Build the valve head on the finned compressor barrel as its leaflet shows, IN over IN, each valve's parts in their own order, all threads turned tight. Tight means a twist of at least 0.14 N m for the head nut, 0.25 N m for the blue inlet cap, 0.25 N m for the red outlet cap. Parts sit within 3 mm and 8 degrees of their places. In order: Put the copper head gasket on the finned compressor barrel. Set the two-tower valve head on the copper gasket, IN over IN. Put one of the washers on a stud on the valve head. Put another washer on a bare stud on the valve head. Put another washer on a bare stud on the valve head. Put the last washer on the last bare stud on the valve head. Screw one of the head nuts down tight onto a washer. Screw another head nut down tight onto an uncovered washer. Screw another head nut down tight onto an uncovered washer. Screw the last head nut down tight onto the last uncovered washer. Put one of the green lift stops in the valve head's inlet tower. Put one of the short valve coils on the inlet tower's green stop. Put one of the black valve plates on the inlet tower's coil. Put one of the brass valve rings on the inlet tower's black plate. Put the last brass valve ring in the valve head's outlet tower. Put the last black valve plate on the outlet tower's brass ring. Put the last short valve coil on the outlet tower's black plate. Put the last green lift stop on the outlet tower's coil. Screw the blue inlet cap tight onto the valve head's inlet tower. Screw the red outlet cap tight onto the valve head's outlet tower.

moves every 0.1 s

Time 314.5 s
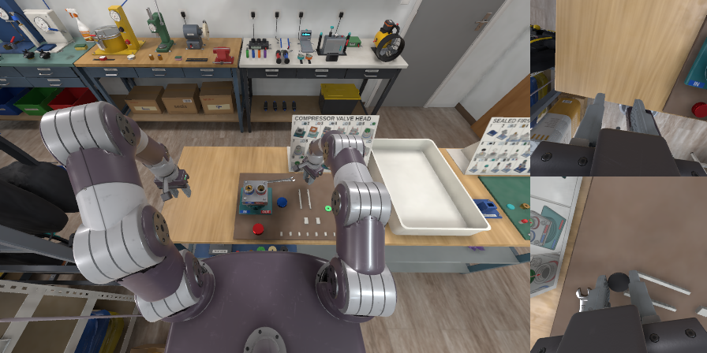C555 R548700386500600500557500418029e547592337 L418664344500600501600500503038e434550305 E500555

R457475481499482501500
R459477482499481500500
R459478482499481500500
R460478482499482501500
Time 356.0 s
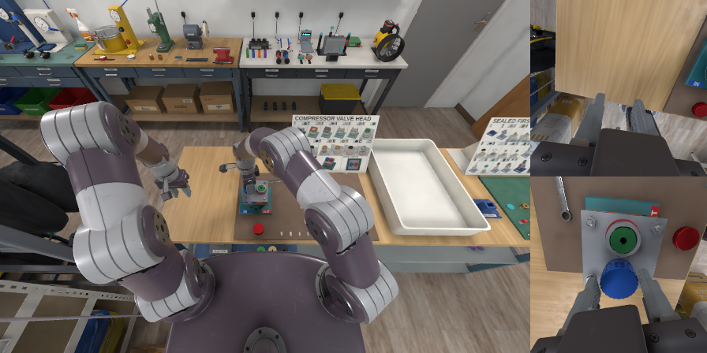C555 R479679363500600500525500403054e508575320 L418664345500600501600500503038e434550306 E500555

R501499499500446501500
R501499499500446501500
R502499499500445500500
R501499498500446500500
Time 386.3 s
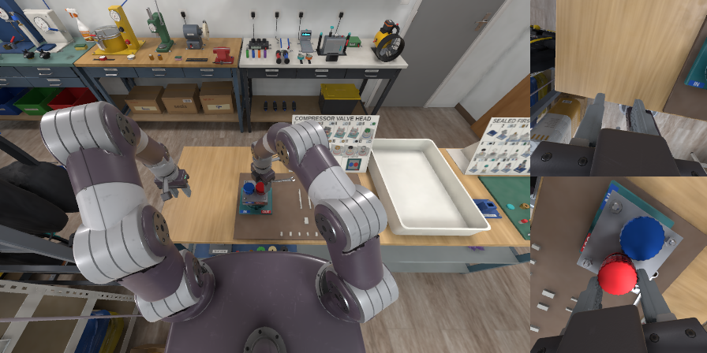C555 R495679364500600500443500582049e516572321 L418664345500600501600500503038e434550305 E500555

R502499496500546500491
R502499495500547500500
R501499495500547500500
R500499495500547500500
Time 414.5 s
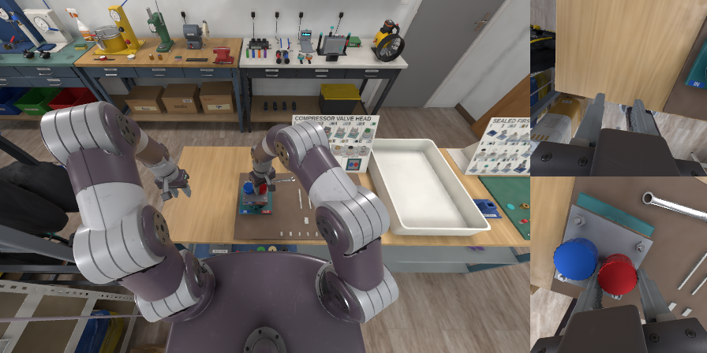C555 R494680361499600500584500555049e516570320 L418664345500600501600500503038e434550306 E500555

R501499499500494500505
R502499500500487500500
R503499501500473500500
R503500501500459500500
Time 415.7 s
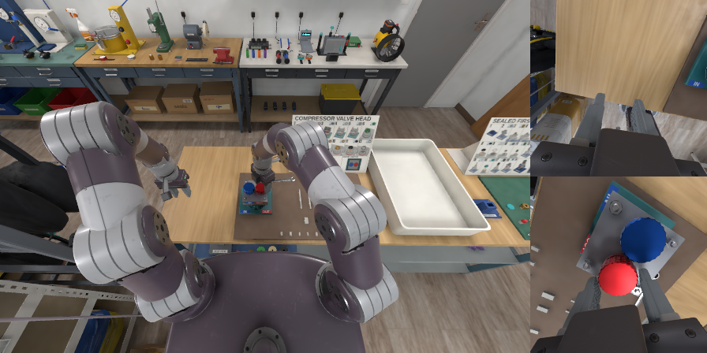C555 R494680365500600499430500572054e517572322 L418664345500600501600500503038e434550305 E500555

R500499501500473500500
hold
hold
R501499499
R501499499500501500487
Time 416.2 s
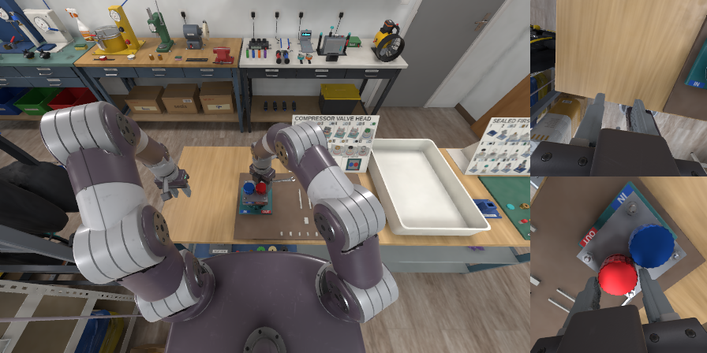C555 R494680365500600499420501560054e516573322 L418664345500600501600500503038e434550306 E500555

R501499499500506500500
R502499498501514500500
R502499497501528500500
R503499496500540500491
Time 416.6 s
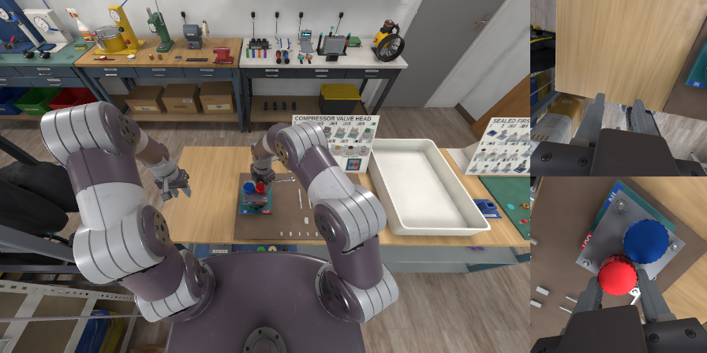C555 R495680365500600500436500577049e516572322 L418664345500600501600500503038e434550305 E500555

R502499496500546500500
R502499495500547500500
R501499495500547500500
R501499495500547500500
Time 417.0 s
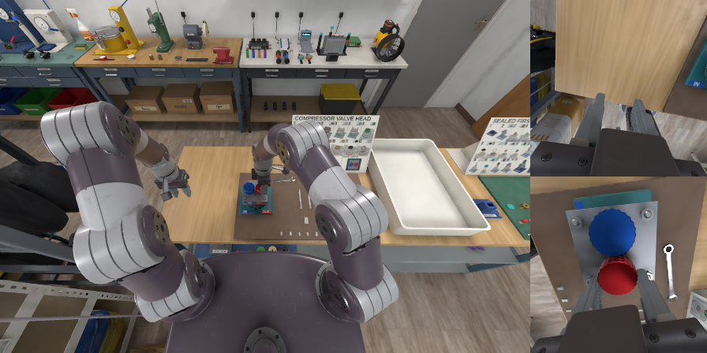C555 R495680363500600500503500600049e517571321 L418664345500600501600500503038e434550306 E500555

R500499495500547500500
R499499496500547500500
R499500496500547499500
R498500496500544499500
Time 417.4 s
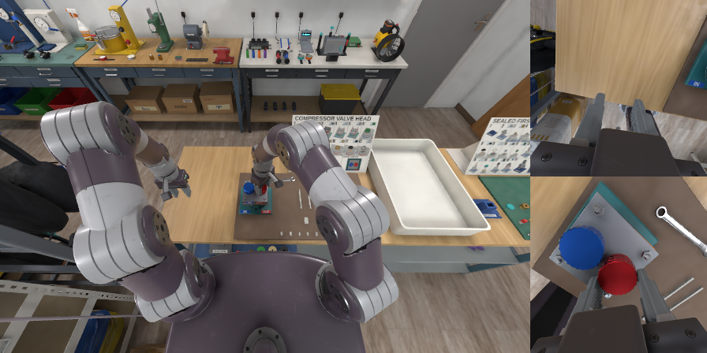C555 R494680362499600500568500573049e516571320 L418664345500600501600500503038e434550306 E500555

R499500498500527500500
R500499499500509500500
hold
R501499499
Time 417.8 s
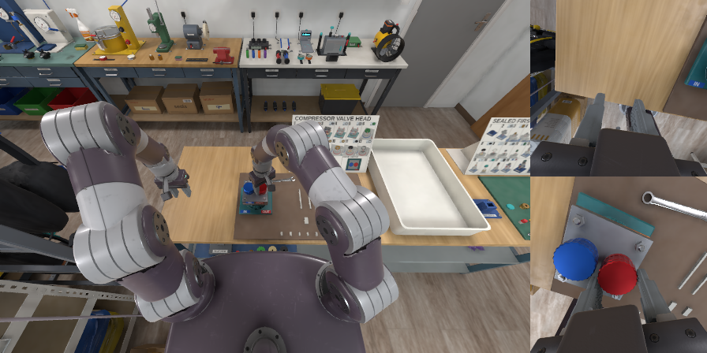C555 R494680361499600500584501554049e516571320 L418664345500600501600500503038e434550306 E500555

R501499499500498500510
R501499499500494500505
R502499500500487500500
R503500501500472500500
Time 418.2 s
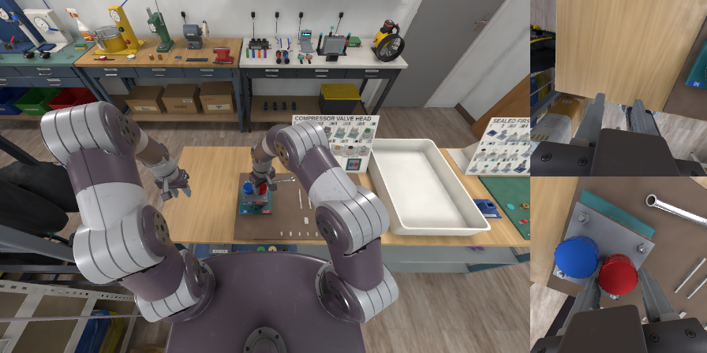C555 R494680361500600500578500563054e516571320 L418664345500600501600500503038e434550306 E500555

R503500501500459500500
R503499502500454501500
R502499502500453501500
R502499502501453500500
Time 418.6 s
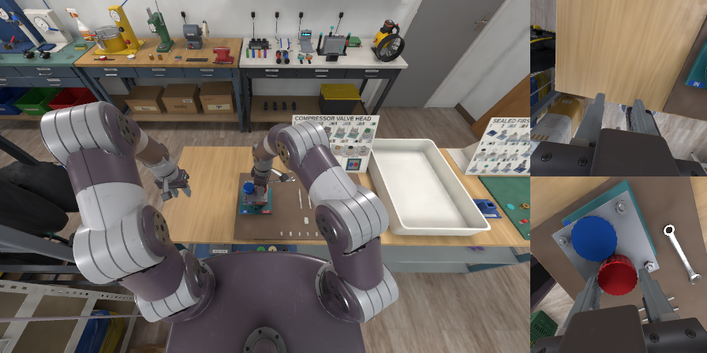C555 R495680363499600499522501597054e517571321 L418664345500600501600500503038e434550306 E500555

R501499503501453500500
R500499503500453500500
R500499502500453500500
R499499502500453501500
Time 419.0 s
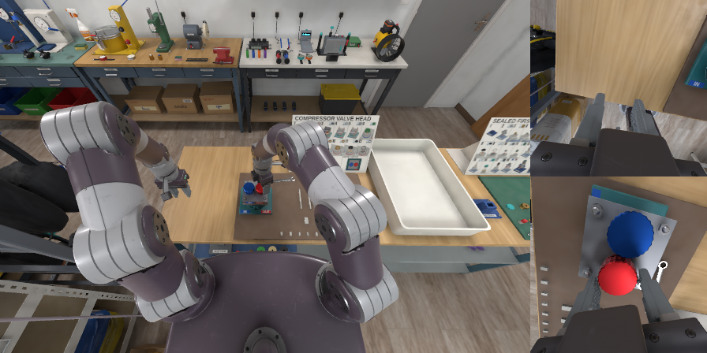C555 R495680364500600499452501588054e517572322 L418664345500600501600500503038e434550305 E500555

R499499502500456501500
R500499501500473500500
hold
hold
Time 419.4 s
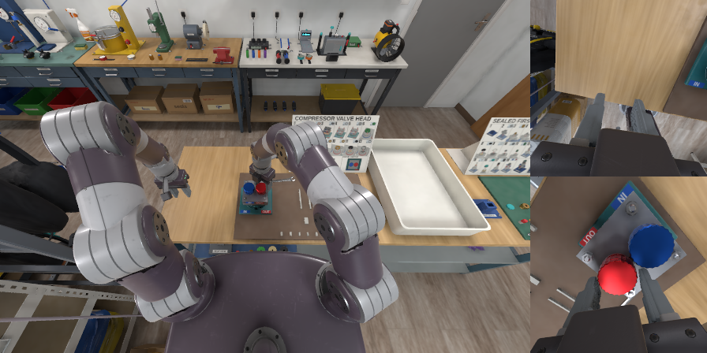C555 R494680365500600499420501560054e516573322 L418664345500600501600500503038e434550305 E500555

hold
R501499498500506501487
R502499498500514500500
R503500498501528500500
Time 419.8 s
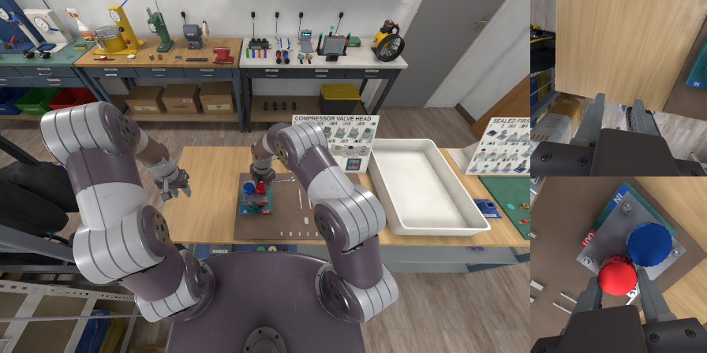C555 R494680365500600499426500568049e516573322 L418664345500600501600500503038e434550306 E500555

R503500497500541500500
R503500496500546500500
R502500496500547499491
R502500495500547499500
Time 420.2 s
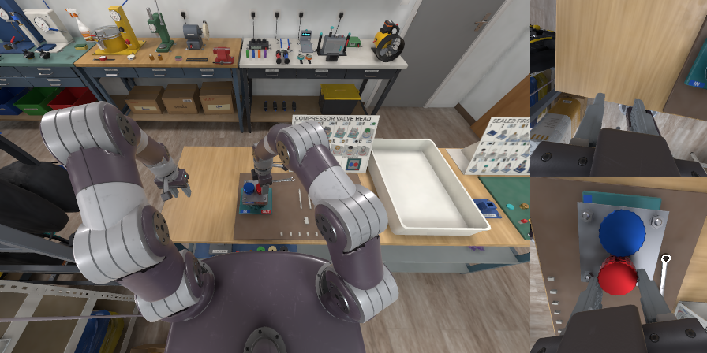C555 R495680364499600500484500599049e517572321 L418664345500600501600500503038e434550306 E500555

R501500495500547499500
R500500495500547500500
R500500495500547500500
R499500496500547500500
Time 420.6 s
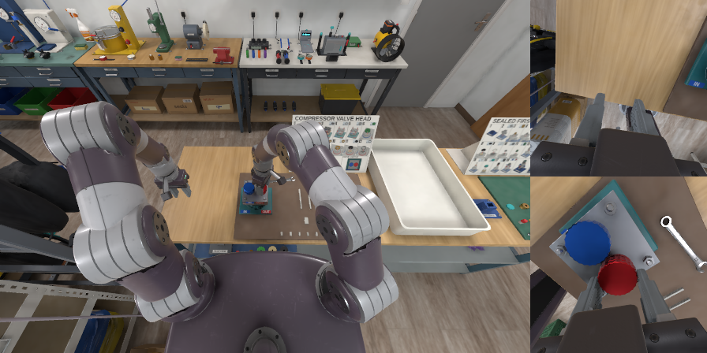C555 R495680362499600500554500584049e517571320 L418664345500600501600500503038e434550306 E500555

R499500496500544500500
R500500497500527500500
R501500498500508500500
hold
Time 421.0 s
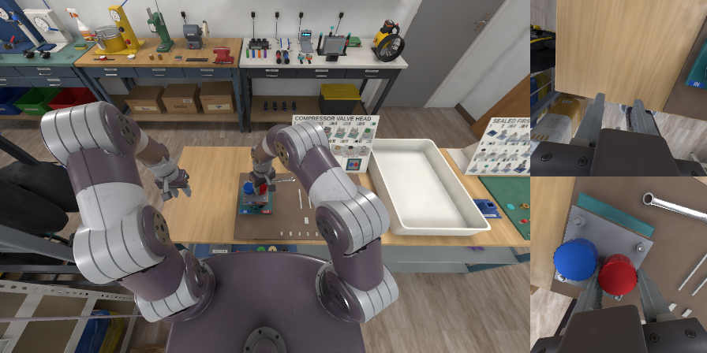C555 R494680361499600500584500554049e516571320 L418664345500600501600500503038e434550306 E500555

hold
R502500499500494500510
R502500499500486500505
R502499501500472500500
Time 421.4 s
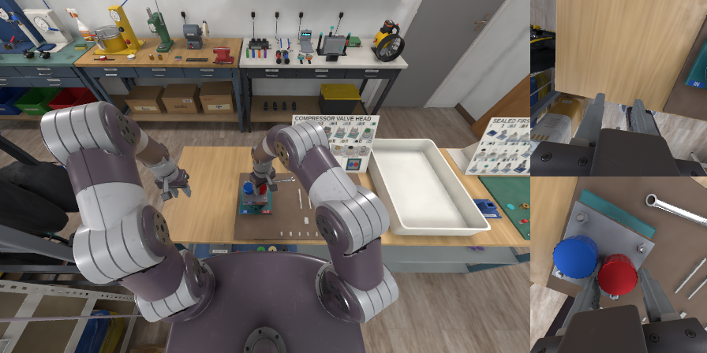C555 R494681361499600500578500563054e516571320 L418664345500600501600500503038e434550306 E500555

R503498502500459500500
R503499502500454500500
R502499503500453500500
R501499503500453501500
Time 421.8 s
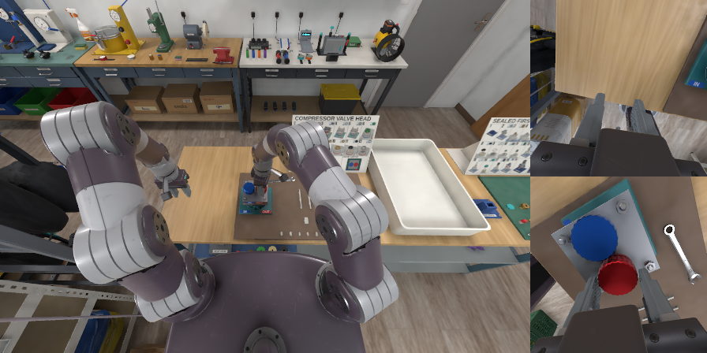C555 R495680363500600499522500598054e517571321 L418664345500600501600500503038e434550306 E500555

R501499502500454501500
R501499502501453501500
R500499503501453500500
R499499503500453500500
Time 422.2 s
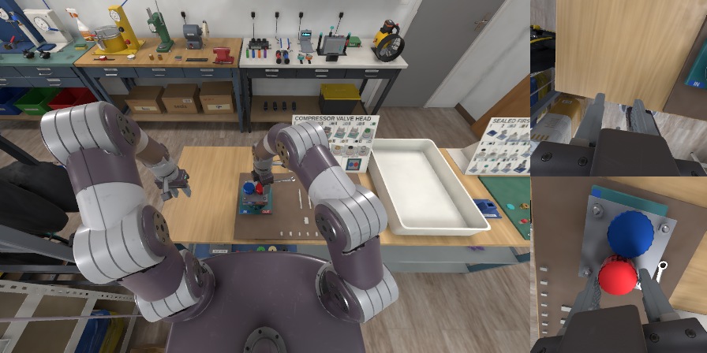C555 R495680364500600500452500588054e517572322 L418664345500600501600500503038e434550306 E500555

R499499502500456500500
R500499501500473501500
hold
hold
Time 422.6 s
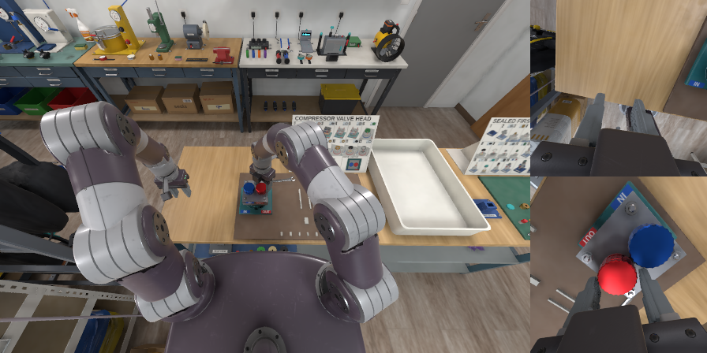C555 R494680365500600499420500560054e516573322 L418664345500600501600500503038e434550305 E500555

hold
R501499498501506500487
R501499498501514500500
R502499497500528500500
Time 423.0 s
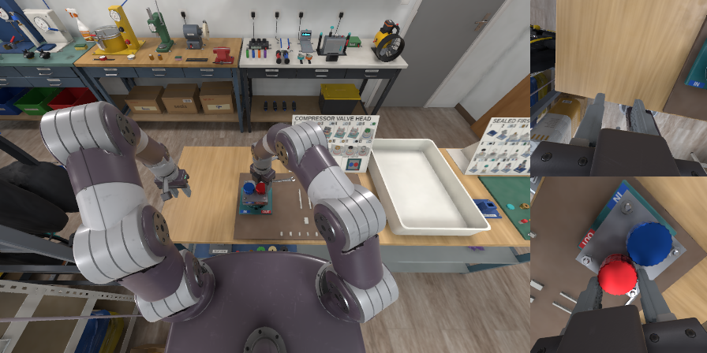C555 R494680365500600500427500568049e516572322 L418664345500600501600500503038e434550305 E500555

R503500496500541500500
R502500495500546500491
R502500495500547500500
R501500495500547500500
